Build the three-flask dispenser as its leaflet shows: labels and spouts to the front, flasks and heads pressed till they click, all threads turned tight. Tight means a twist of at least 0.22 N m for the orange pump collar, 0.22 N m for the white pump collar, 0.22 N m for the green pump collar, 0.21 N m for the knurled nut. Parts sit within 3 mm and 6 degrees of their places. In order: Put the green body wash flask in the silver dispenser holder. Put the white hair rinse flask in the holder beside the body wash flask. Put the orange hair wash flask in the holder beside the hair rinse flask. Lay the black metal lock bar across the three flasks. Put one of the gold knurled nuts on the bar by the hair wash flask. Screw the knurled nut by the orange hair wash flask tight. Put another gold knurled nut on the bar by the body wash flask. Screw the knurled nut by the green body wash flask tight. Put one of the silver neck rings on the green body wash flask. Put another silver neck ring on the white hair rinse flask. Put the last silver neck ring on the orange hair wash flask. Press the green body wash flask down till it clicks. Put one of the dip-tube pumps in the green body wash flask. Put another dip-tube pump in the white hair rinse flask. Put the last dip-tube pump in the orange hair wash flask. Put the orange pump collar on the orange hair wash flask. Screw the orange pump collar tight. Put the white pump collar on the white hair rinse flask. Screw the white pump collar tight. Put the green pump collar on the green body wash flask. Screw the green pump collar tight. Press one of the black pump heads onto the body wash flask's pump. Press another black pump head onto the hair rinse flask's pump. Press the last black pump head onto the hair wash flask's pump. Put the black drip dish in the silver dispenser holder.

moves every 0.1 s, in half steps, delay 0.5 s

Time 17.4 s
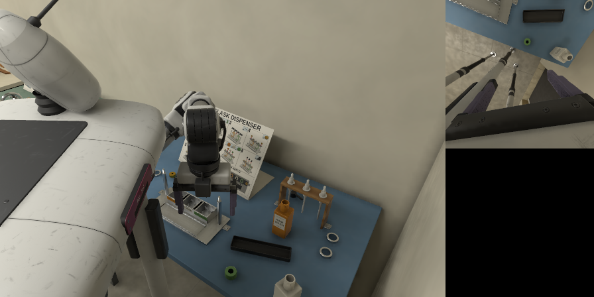C533 R489631380500600499600500495110e474605463

hold
R498488510500498500500
R496470524500496500500
R493470555500492500500
R486488587500488500500e421500565
R482510611500484500500e395512584
R480520615500484500500e373508581
R479526613501484502500e363506569
R479526613501484502500e354502555
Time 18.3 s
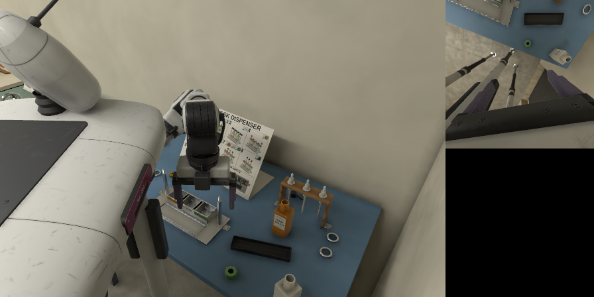C533 R488628383500600499600500497110e473605464

R476526613501484502500e359512543
R475526614500484500464e361514529
R473526612500484500500e363512516
R471526609501484502500e370510506
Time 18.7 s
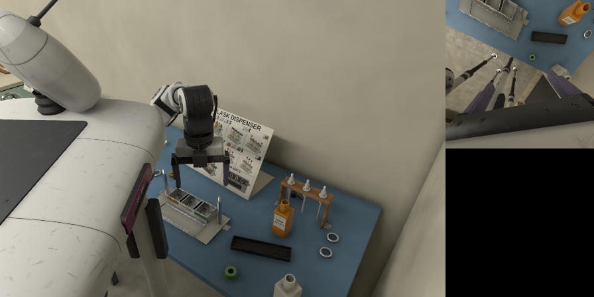C533 R485630404501600499600500507110e454607478

R470528608501486502500e376508493
R468526609502486499500e378500481
R466526610502484499500e390508479
R462526609501484502500e402500472
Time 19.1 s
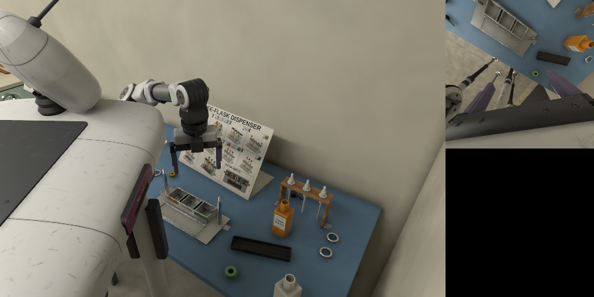C533 R479635428500600499598500519110e424609488

R461528607501484502500e415506472
R458526607503484500500e423510473
R453528603502484499500e429506467
R450528603500484500500e439506470
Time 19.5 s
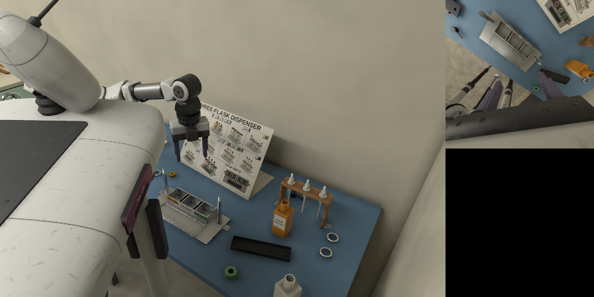C533 R474640447500600499596500527074e398611487

R449526602500484500500
R446528598501484502500e457508476
R442528597501484502500e456494469
R438526595503484500500
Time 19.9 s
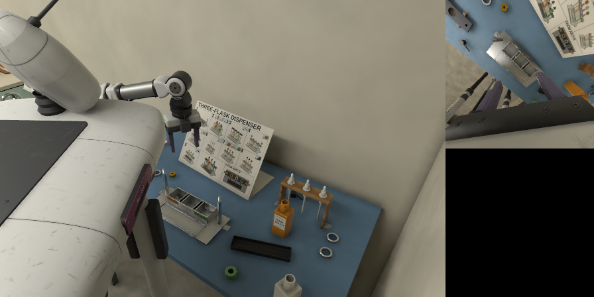C533 R464646472500600499592500539074e380613481

R434526593502484499500
R429528590500484500500
R424528583500484500500
R420526579501484502500
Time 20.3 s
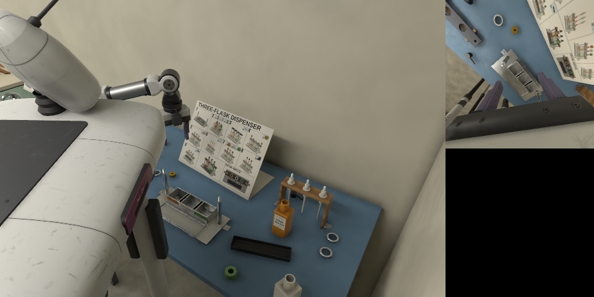C533 R453652492500600499587501550074e368615476

R417526579503484500500
R414526575501484502500
R414526575500484500500
R413526574501484502500
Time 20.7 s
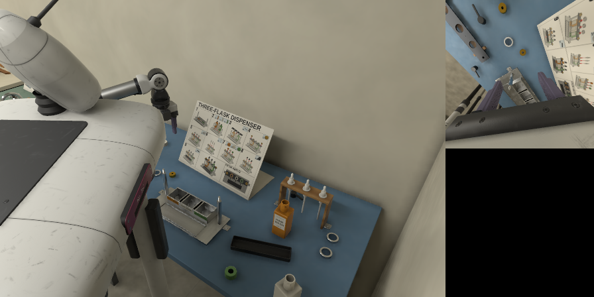C533 R440657509501600499581500558074e361618471

R414526575503484500500
R415526573501486502500
R415528573500486500500
R416530574501484502500
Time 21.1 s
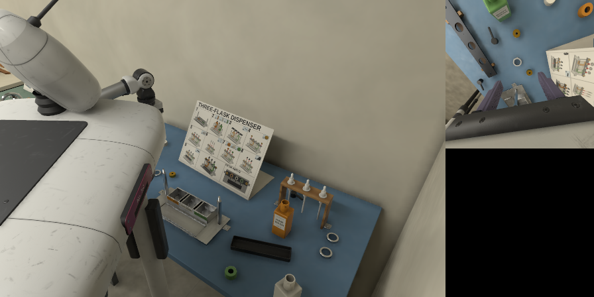C533 R421663526500600499573500568074e356622468

R428532564501486502500
R452534545501492502500
R475528526
R490514510
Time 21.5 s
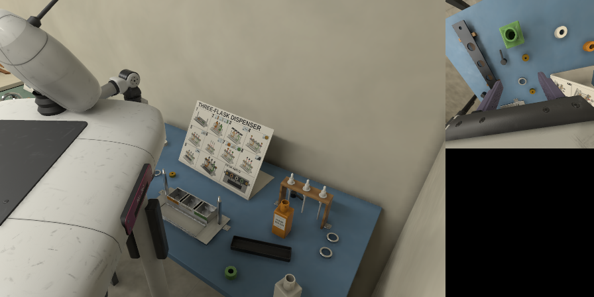C533 R402668541500600499566501575074e354626468

R500502503502500499500
hold
hold
hold
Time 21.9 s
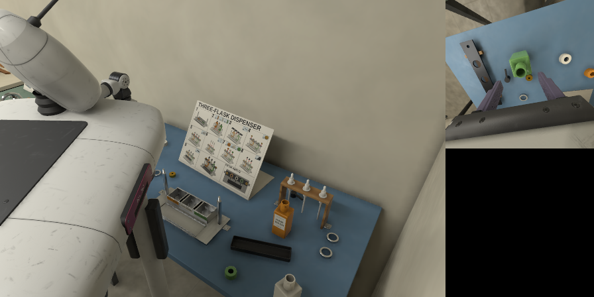C533 R389675552500600499559501580074e356629470

hold
R503500500
hold
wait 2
R499514506500498500500
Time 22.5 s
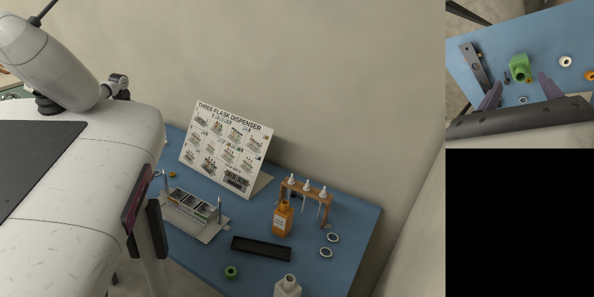C533 R388676553500600500559500581074e356630470

R499528508
R498540507
R498542501501500502500
R500544500
R500544500
R500542500
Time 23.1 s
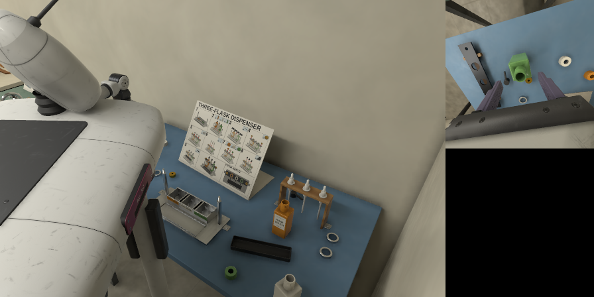C533 R389677553500600500559500581074e356630471

R500534500
R500520500
hold
hold
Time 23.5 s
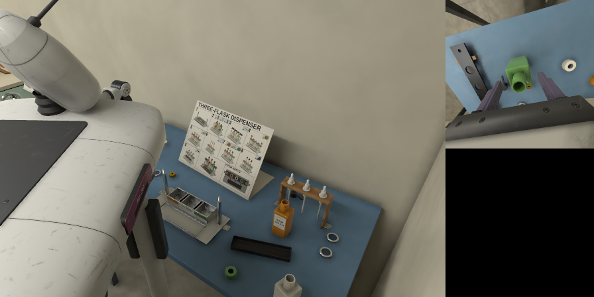C533 R388685554500600500559500581074e356634471

hold
hold
hold
hold
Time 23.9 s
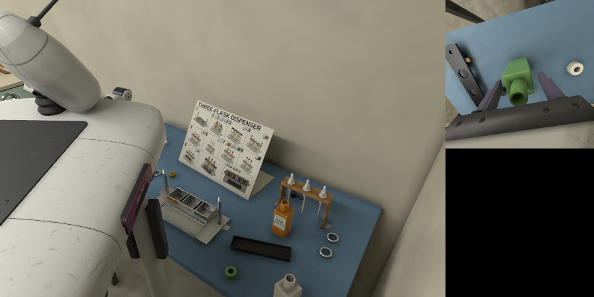C533 R388692554500600500559500581074e355638471

hold
R499500498500500500460
R499500498500500500460
R500500500500500500460
hold
R500500500500500500460
R500500500500500500460
R500500500500500500490
R500500500500500500490
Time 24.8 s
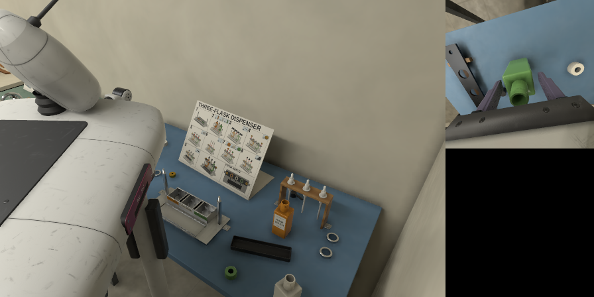C533 R388692554500600500559500581074e355638471

R500500500500500500490
hold
hold
hold
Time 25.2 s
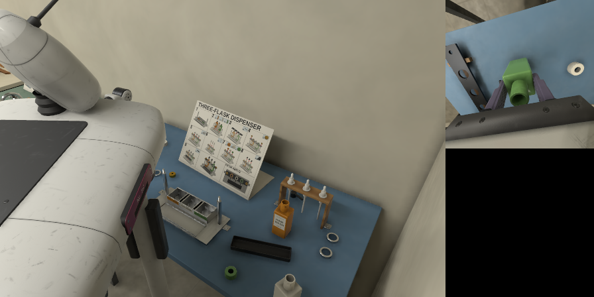C533 R388692554500600500559500581051e355638471

hold
R506476495500504500500
R518452488500510500500
R547446469500522500500
R575460449499532498500
R591476438497536500500
R596486434497538500500
R598492430500538500500
R597494428500538500500
R594494425499538498500
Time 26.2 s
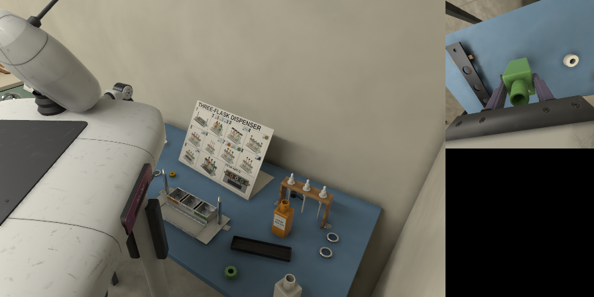C533 R391686553500600501562500578051e355634470

R594494425499540498500
R590494424499540498500
R589494422497538500500
R585494417497538500500
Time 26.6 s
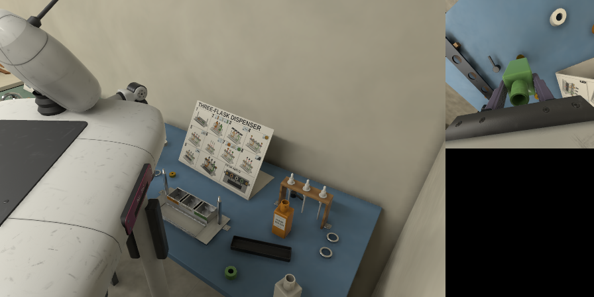C533 R412681539500600500582500557051e355632470

R584492416500538500500e530502524
R580492411500538500500
R576494409499538498500
R572494408499538498500
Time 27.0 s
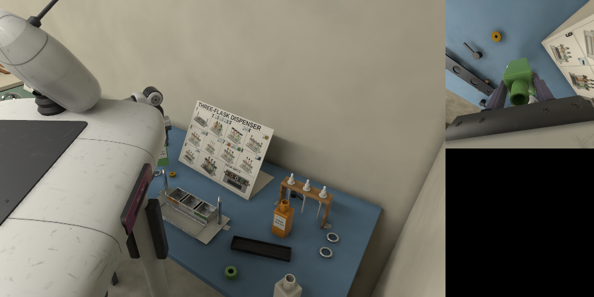C533 R431680524500600501595500532051e358631472

R568494406499538498500
R562494400500540500500
R560494396498540501500
R557492396498538501500
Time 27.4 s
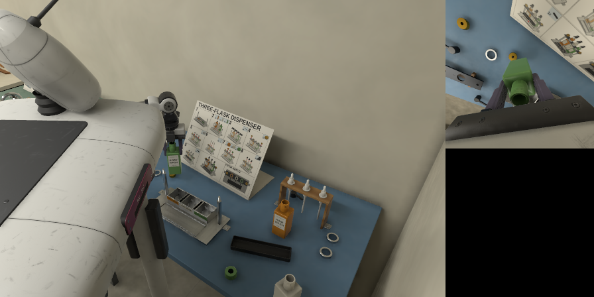C533 R448679507500600501600500506051e364631477

R554492396497538500500
R553496397499538498500
R552500400499536498500
R542510419500526500500
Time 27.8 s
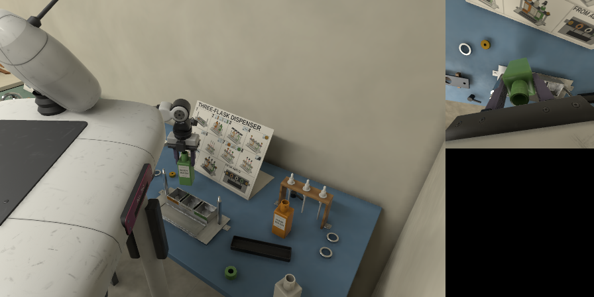C533 R461678490500600500598500482051e374629483

R530518445500516500500
R512514474
R504506492499502498500
hold
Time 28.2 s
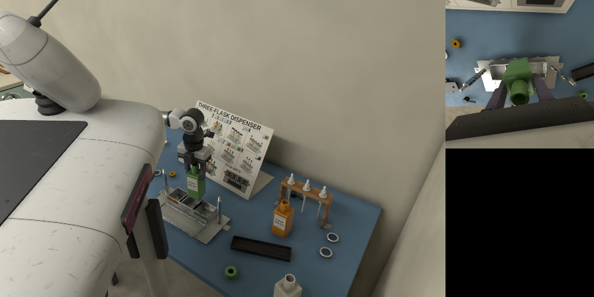C533 R474677466500600500588500453051e388627489

R500500500
hold
R503508503
R505516506500500497500
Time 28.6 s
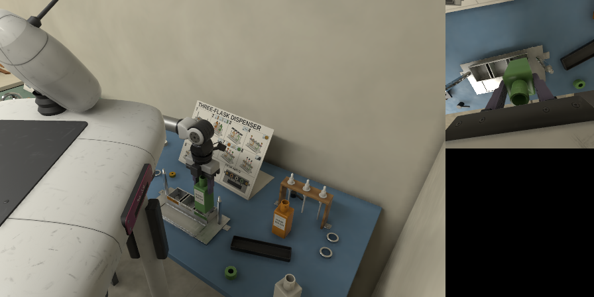C533 R481679454500600500581501441051e400626492

R504522505
R501524502
R500524500
R500524500
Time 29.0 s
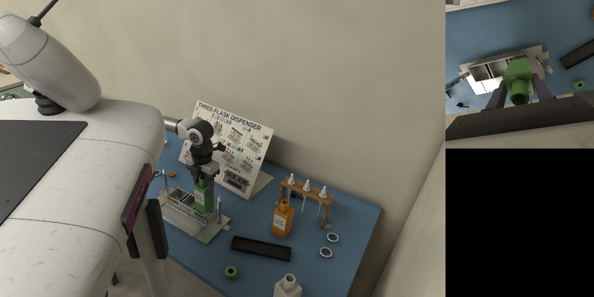C533 R481679454500600500581500441051e400627492

R500524500
R500524500
R500524500
R500524500
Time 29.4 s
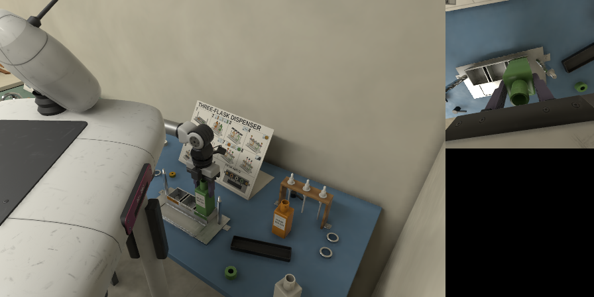C533 R482684454501600500581499441051e399629492

R502524499
R502528499
hold
R502530499
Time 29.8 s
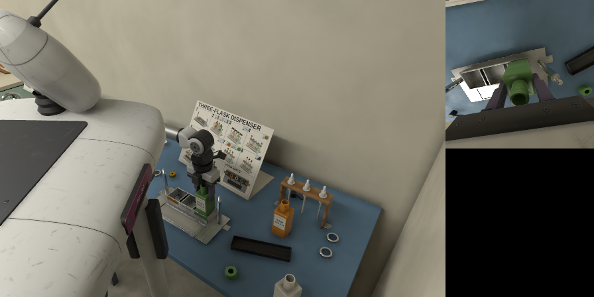C533 R482689455501600500581499441051e400631492

hold
hold
R502524499
R502520499
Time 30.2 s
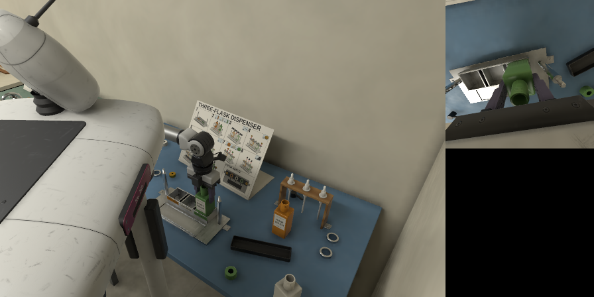C533 R482690455501600500581499441051e400632493

R502516499
R502510499
R502506499
R502502499500500500510
R502502499500500500507
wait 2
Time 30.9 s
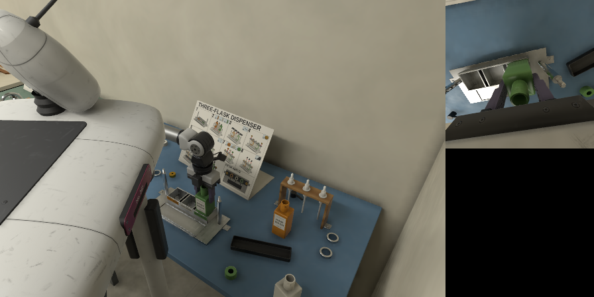C533 R482690455501600500581499441051e400632493

hold
hold
hold
hold
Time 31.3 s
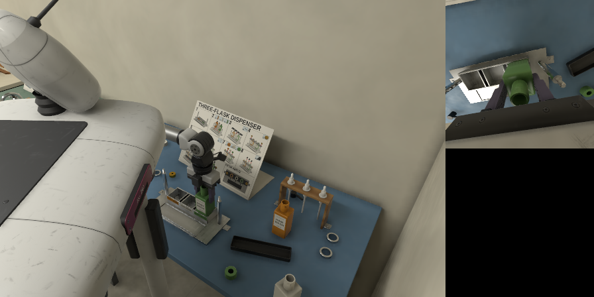C533 R482690455501600500581499441051e400632493

R500476500
R500450500
R501420502500498500500
R503404500500494500516
R507398499500492500500
R513410494498492501500
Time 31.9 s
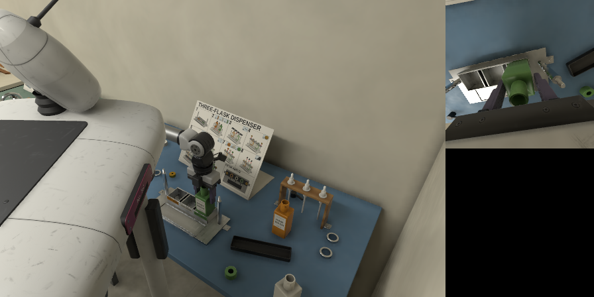C533 R482690454501600500581499441058e400632493

R525452490498492501500
R534496485
R535528486501496502500
R527538488
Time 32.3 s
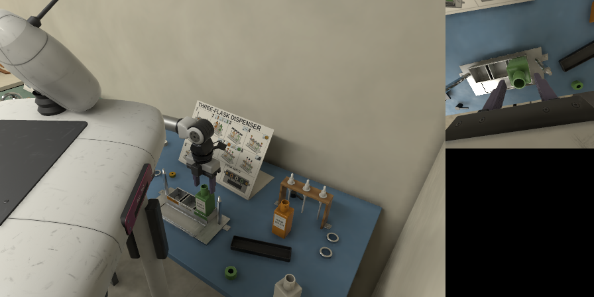C533 R482679454501600500581499442058e400625491

R515528493500498500500
hold
hold
hold
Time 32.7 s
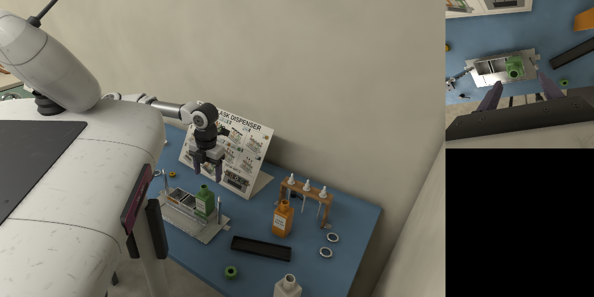C533 R485664453501600500585499447074e405618491

B500500497
B498500488
B496500474
B494500460
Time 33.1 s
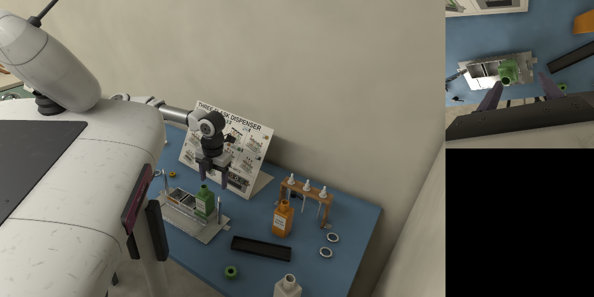C533 R490670451500600500585500448074e410619491

B493500447
B491500437
B490500430
R501500499 B489500425
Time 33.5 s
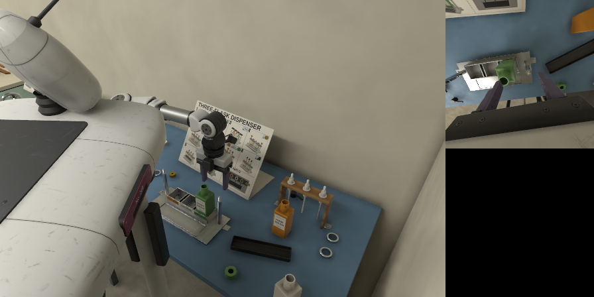C533 R492670449501600500584500446074e412619491

B489501423
B489501423
B489501427
B490500433
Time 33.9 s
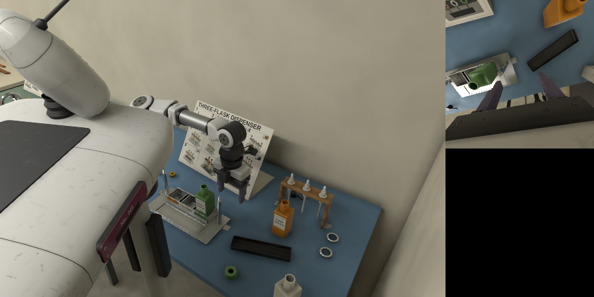C533 R507670432500600500575500434074e432619487

B492500442
B494500453
B495500465
B497500479
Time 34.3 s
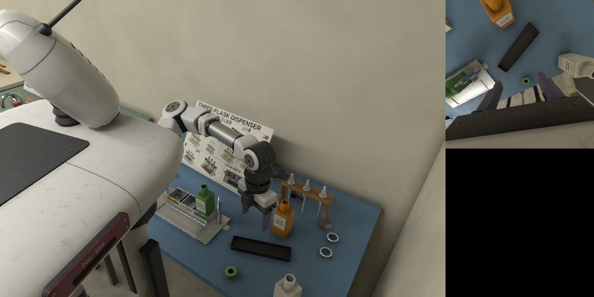C533 R523670405500600500559500419074e462619475

hold
hold
hold
hold
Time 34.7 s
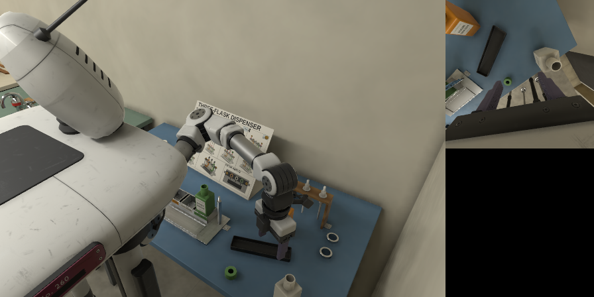C533 R531670384500600500546500411074e483619461

hold
E505500
E525500
E557500
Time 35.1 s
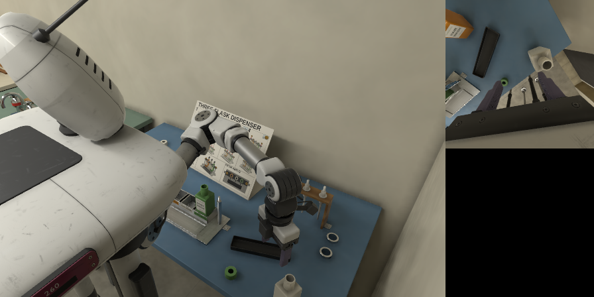C533 R532670381500600500544500410074e487619458

E592500
E620500
E633500
E629500
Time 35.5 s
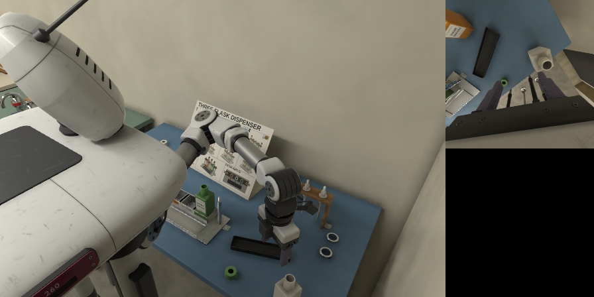C533 R532670381500600500544500410074e487619458

E608500
E573500
hold
hold
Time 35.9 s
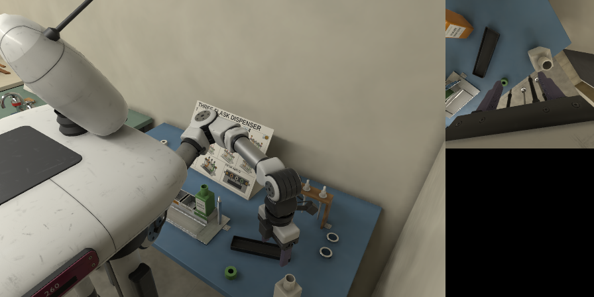C533 R532670381500600500544500410074e487619458

hold
hold
hold
hold
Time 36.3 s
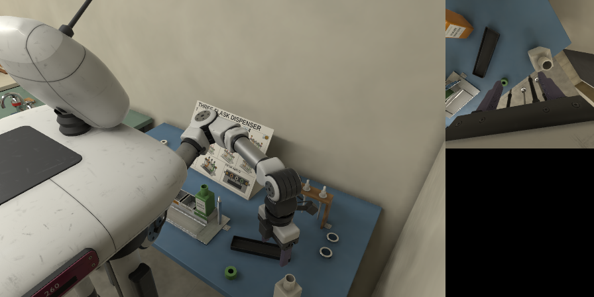C533 R532670381500600500544500410074e487619458

R508492488500496500500
R517488470500490500500
R533502448500482500500
R543526435500478500500
R537536442500482500500
R524534461500488500500
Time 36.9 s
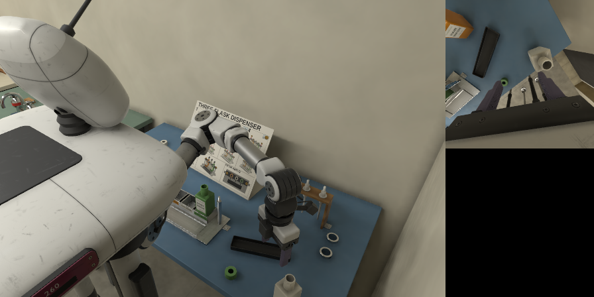C533 R532670381500600500544500410074e487619458

R511520482
R504508494
hold
hold
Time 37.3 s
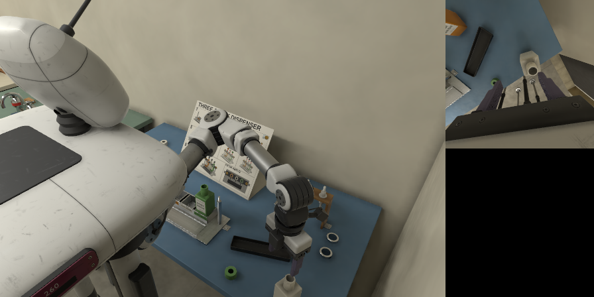C533 R538671372500600500553500415074e496616451

R500514500
R499530498
R499542498
R500542500
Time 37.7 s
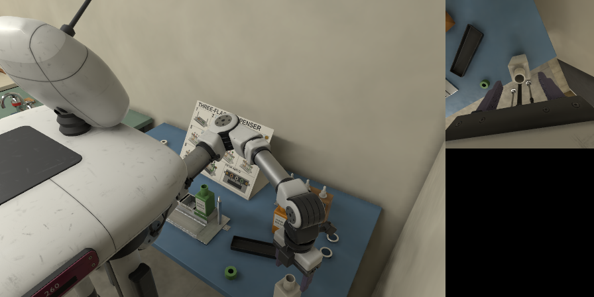C533 R541676366500600500558500418074e502617447

R498544501
R498544501
R500540500
R500534500
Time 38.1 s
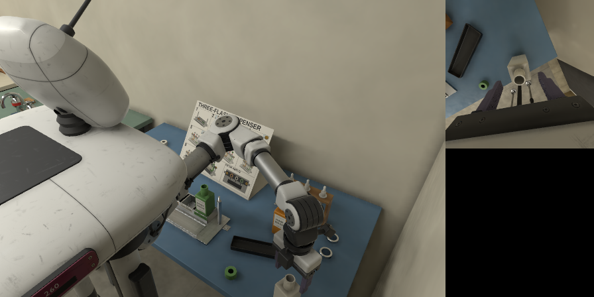C533 R541678366500600500557500418074e502618447

R500520500
R500508500
hold
hold
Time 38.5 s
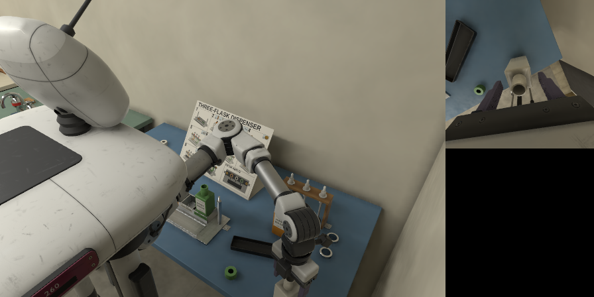C533 R541687366500600500557500418074e503623447

R500500500500502500460
R500500500500502500460
R500500500500500500460
hold
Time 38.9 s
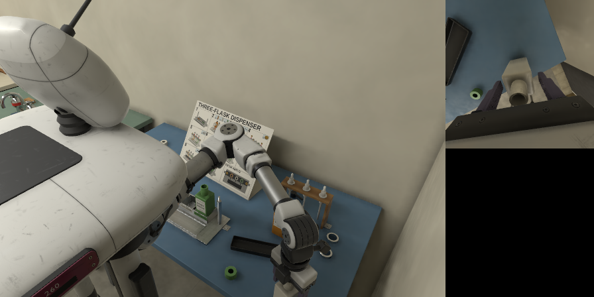C533 R541692366500600500557500418074e504625447

R500500500500500500460
R500500500500500500460
R500500500500500500490
R500500500500500500490
R500500500500500500490
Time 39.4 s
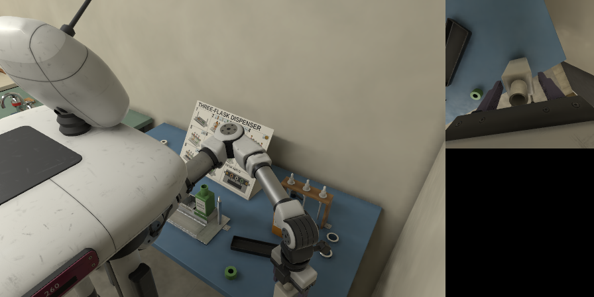C533 R541692366500600500557500418068e504625447

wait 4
R499474503500496500500
R496444506500488500500
R488416517500474500500
R476404530500462500500
R464408551500456500500
R451420566500454500500
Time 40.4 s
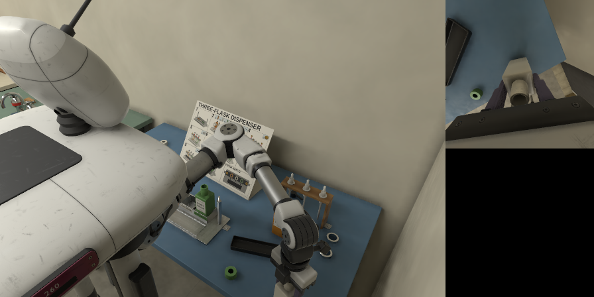C533 R541692366500600500557500418052e504625448

R443438578501452502500
R437450585501452502500
R435462589501454502500
R432470592500454500500
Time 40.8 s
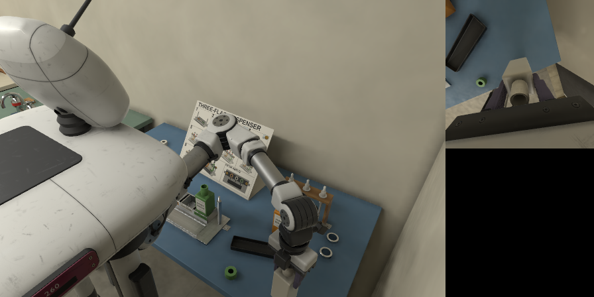C533 R539677370500600500570500428052e498617450

R430476593500454500500
R431480595501452502500
R431484595501452502500
R431484595501454502500
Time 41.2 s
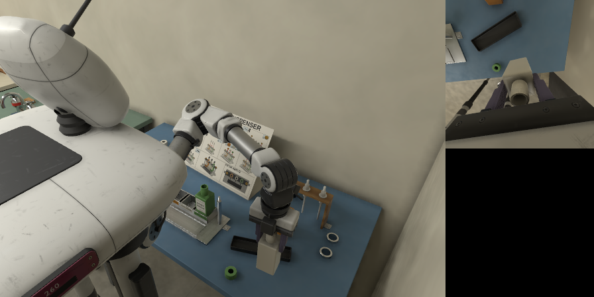C533 R528663384500600500589500455052e478610459

R431484595500454500500
R430482593500454500500
R430482593501452502500e374512469
R431482595501452502500e371488448
